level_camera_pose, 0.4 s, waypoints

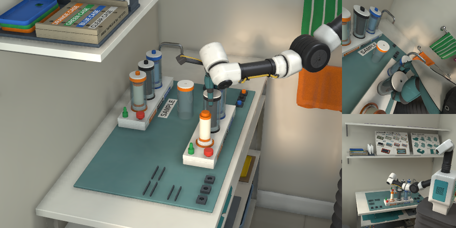R 126 904 1619, -1 100 1, 22 0 97, 50, tips 14 14 124, 24 79 125, 6 80 125, -10 43 56, -22 41 51. Base. Camera 1889, 0 51 86, 100 1 0
R532726655499600501522500597050t500500500i500500500m500500500r500500500l500500500 B500500500

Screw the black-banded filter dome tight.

R531726655499600500520500598038t500499500i500501500m500501500
